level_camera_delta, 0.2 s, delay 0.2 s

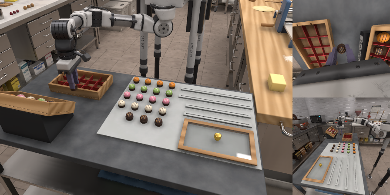R -295 505 792, 0 100 1, -15 1 -99, 27. Base. Camera 603, 0 59 81, 100 0 0

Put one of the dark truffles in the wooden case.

R428504574501447500497 B500500500
